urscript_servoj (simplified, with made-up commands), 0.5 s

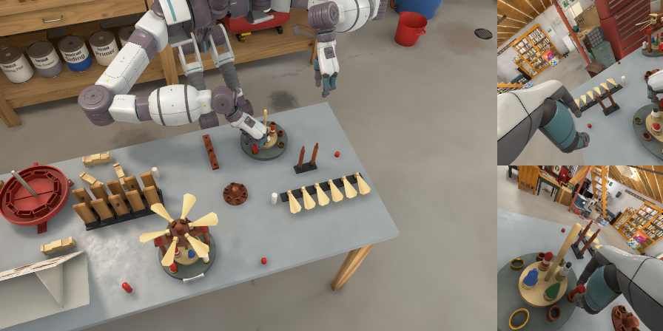R joints 112 54 -82 126 59 -60 41, 657 -73 73, 3 4 -100, 80 60 5, 5, tips 20 39 153, 24 73 155, 9 55 79. L joints 120 59 -62 128 69 -89 56, 656 194 276, 5 -1 -100, -99 13 -5, 22, tips 21 -28 153, 22 -87 154, 9 -54 93. Torso joints 325. Base. Camera 1475 -479 1299, -50 23 -83, 42 91 0
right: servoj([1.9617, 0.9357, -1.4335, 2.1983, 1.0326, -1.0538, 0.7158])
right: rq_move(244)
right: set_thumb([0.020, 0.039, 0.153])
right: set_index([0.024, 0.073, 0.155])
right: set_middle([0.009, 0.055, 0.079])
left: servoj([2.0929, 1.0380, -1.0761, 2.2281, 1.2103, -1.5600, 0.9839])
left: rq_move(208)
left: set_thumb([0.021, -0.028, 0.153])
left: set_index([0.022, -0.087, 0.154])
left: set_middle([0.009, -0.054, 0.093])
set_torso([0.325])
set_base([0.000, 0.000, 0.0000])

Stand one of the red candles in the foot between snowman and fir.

right: servoj([1.9829, 0.9350, -1.4154, 2.1978, 1.0687, -1.0740, 0.7052])
right: rq_move(222)
right: set_thumb([0.020, 0.029, 0.153])
right: set_index([0.022, 0.083, 0.155])
right: set_middle([0.009, 0.054, 0.081])
left: servoj([2.0929, 1.0387, -1.0758, 2.2290, 1.2105, -1.5598, 0.9840])
set_base([0.000, 0.000, -0.0003])
